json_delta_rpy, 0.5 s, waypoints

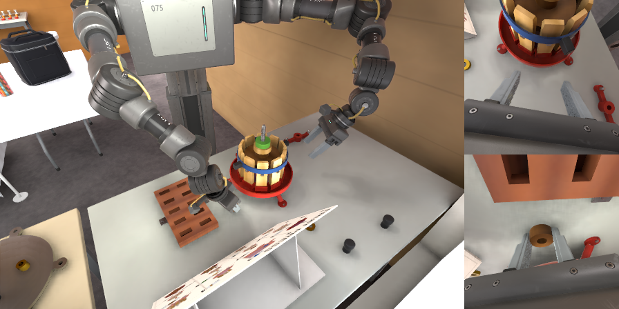R 522 57 16, -21 36 -91, -87 -50 0, 34. L 457 351 145, -15 -56 -82, -97 26 0, 70. Base. Camera 1011 -44 669, -74 16 -65, 24 97 -3

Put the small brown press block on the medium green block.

{"right": {"position": {"x": -0.3, "y": 0.1, "z": 65.4}, "grip": 0.00}, "left": {"position": {"x": 0.1, "y": 0.1, "z": 0.0}}, "base": {"forward": 0.1, "left": 0.0, "turn_left": 0.0}}
